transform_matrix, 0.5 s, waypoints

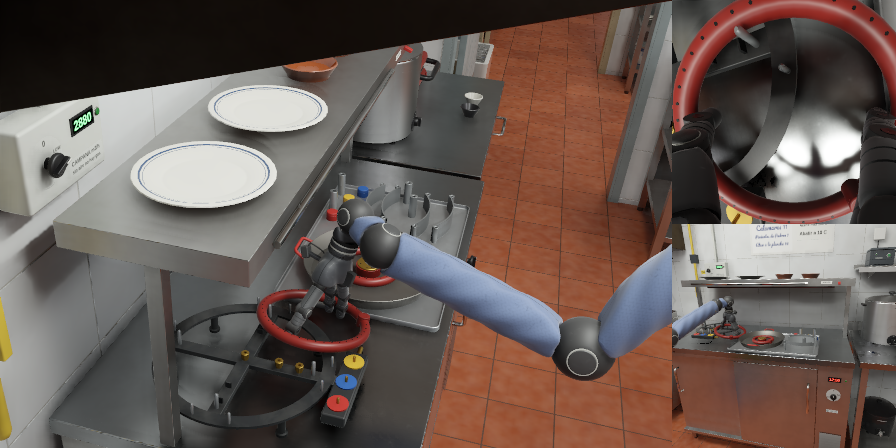R 886 -506 52, 31 12 -94, -55 -79 -28, 152, tips 0 -86 179, 15 104 173, -15 105 171. Base. Camera 959 775 1070, -7 -86 -51, -100 5 5
matrix: 0.778 -0.547 0.308 0.886 -0.602 -0.789 0.119 -0.506 0.178 -0.278 -0.944 0.052; gripper: 0.152; thumb: 0.000 -0.086 0.179; index: 0.015 0.104 0.173; middle: -0.015 0.105 0.171
base: 0.000 0.000 0.000

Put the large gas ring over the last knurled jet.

matrix: 0.783 -0.578 0.232 0.893 -0.597 -0.802 0.016 -0.504 0.177 -0.151 -0.973 0.078; thumb: 0.000 -0.111 0.166; index: 0.015 0.124 0.157; middle: -0.015 0.122 0.159
